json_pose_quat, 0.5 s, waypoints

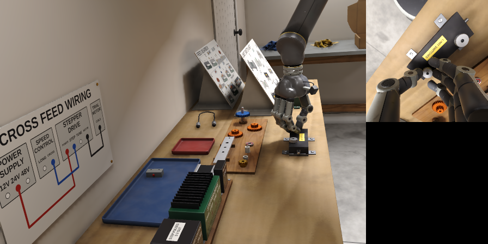R 505 -162 58, 0 0 -100, 44 90 0, 20, tips 0 -21 176, 30 12 176, 0 22 179, -30 13 176. Base. Camera -36 990 520, 64 -70 -32, -76 -64 -11
{"arm": {"position": [0.505, -0.162, 0.058], "rotation": [0.003, 0.226, 0.974, -0.002], "gripper": 0.020, "thumb": [0.000, -0.021, 0.176], "index": [0.030, 0.012, 0.176], "middle": [0.000, 0.022, 0.179], "ring": [-0.030, 0.013, 0.176]}, "base": [0.000, 0.000, 0.000]}

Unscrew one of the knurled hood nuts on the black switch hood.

{"arm": {"position": [0.506, -0.161, 0.058], "rotation": [-0.001, -0.301, 0.954, 0.001], "gripper": 0.005, "thumb": [0.000, -0.012, 0.172], "middle": [0.000, 0.012, 0.176]}}
